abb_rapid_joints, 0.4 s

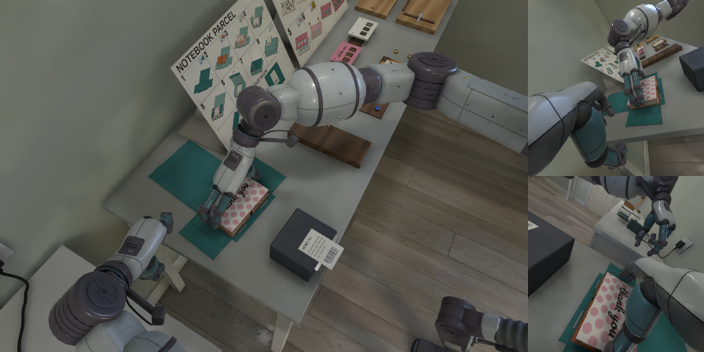R joints 112 31 -75 82 97 -63 -34, 835 -1 33, 1 2 -100, 20 98 2, 119, tips 20 -32 141, 31 146 143, 6 145 145. L joints 98 39 -44 73 101 -74 -52, 896 204 92, 8 -26 -96, -29 92 -28, 40, tips 22 -17 146, 22 -99 146, 8 -54 93. Torso joints 286. Base. Camera 575 375 836, 24 -49 -84, -89 -45 1
T_ROB_R: MoveAbsJ [111.5,31.3,-74.8,82.0,97.2,-62.9,-34.1], vmax, fine, tool0;
T_ROB_R: g_MoveTo 119.0;
T_ROB_R: Set_thumb [20.3,-31.6,141.3];
T_ROB_R: Set_index [30.6,146.2,143.5];
T_ROB_R: Set_middle [6.1,144.9,145.0];
T_ROB_L: MoveAbsJ [98.2,38.9,-44.0,72.7,101.2,-73.6,-51.6], vmax, fine, tool0;
T_ROB_L: g_MoveTo 39.6;
T_ROB_L: Set_thumb [22.4,-17.0,145.5];
T_ROB_L: Set_index [22.0,-99.5,146.5];
T_ROB_L: Set_middle [8.1,-54.5,92.9];
Set_torso [286.2];
Set_base [0.0,0.0,0.0];

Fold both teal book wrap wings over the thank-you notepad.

T_ROB_R: MoveAbsJ [112.1,31.3,-74.4,82.3,97.3,-63.5,-33.7], vmax, fine, tool0;
T_ROB_R: g_MoveTo 118.4;
T_ROB_R: Set_thumb [22.2,-30.1,141.5];
T_ROB_R: Set_index [29.6,145.7,143.3];
T_ROB_R: Set_middle [6.1,146.3,144.3];
T_ROB_L: g_MoveTo 39.8;
T_ROB_L: Set_thumb [22.4,-16.6,145.5];
T_ROB_L: Set_index [22.0,-99.7,146.5];
T_ROB_L: Set_middle [8.5,-53.6,93.6];
Set_base [0.1,0.0,0.0];
